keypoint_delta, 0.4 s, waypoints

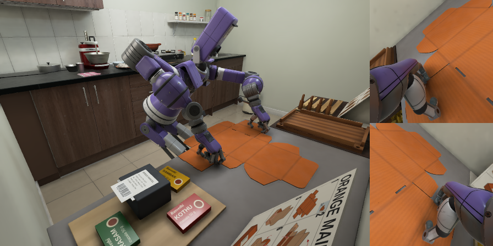R 98 477 640, -9 99 7, 77 12 -62, 30, tips 16 16 107, 16 78 107, 6 43 74, -10 40 66. L 386 477 908, -7 99 10, -62 -12 77, 30, tips 16 -16 107, 16 -79 108, 6 -44 74, -10 -40 66. Base. Camera 1238, 0 43 90, 100 0 0

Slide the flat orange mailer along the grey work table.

R478501522495498502503500498t500500500i500500500m500500500r500500500 L480500520500500500499501500t500500500i500500500m500500500r500500500 B500500500
